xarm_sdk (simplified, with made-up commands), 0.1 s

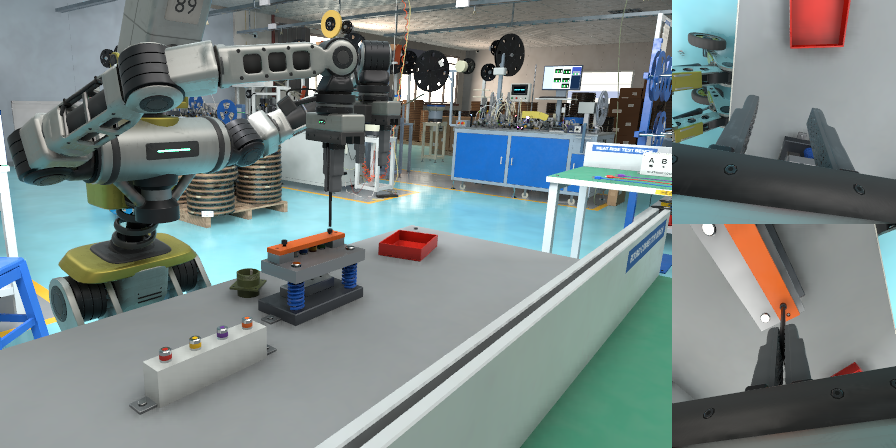R 457 94 1001, 0 0 -100, -97 25 0, 5. L 375 310 1022, 0 0 -100, 100 0 0, 50. Base. Camera 1033 -564 1143, -63 74 -24, 75 66 2
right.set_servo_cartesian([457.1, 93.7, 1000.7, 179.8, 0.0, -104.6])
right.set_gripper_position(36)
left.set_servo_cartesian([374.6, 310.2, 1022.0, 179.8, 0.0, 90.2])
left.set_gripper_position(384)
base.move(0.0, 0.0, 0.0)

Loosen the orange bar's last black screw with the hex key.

right.set_servo_cartesian([458.7, 92.2, 1000.7, 179.8, 0.0, -134.6])
right.set_gripper_position(0)
base.move(0.1, 0.0, 0.0)
